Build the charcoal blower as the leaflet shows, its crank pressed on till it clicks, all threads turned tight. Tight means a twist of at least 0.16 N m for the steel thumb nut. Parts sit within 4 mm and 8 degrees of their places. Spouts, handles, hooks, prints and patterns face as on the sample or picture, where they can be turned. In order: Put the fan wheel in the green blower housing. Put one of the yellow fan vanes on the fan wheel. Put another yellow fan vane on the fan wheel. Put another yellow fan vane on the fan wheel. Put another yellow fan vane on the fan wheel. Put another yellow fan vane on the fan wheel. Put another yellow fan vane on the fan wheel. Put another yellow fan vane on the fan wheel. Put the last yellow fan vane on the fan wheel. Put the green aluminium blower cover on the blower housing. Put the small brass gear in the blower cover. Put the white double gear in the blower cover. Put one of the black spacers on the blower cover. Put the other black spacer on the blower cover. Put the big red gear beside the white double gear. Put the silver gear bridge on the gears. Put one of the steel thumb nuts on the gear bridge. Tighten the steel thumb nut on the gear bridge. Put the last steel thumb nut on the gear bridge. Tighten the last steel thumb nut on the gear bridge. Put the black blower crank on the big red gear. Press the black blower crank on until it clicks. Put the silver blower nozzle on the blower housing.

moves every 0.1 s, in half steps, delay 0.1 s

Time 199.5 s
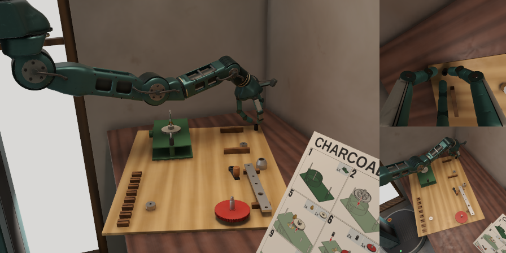C521 R553626586526596509437524426026t500479653i518511653m482511652e467581542

R498514498
R498524498
R498530498
R500526498
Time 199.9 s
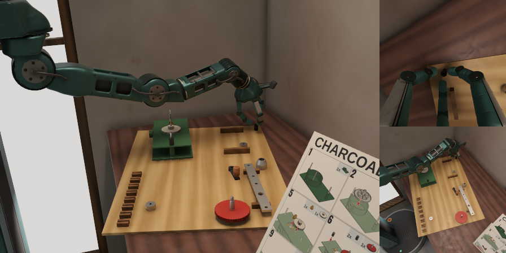C521 R553629586526596509437524426026t500479653i518511653m482511652e467583542

R500518500
R500508500
hold
R500500500
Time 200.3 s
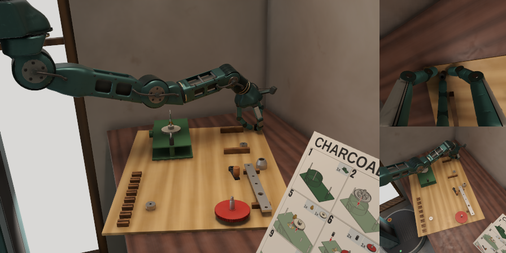C521 R553633586526596509437524426026t500479653i518511653m482511652e466584541

hold
hold
Rt500504500i497498500m502499500
R500502500t500506500i495497500m504498500
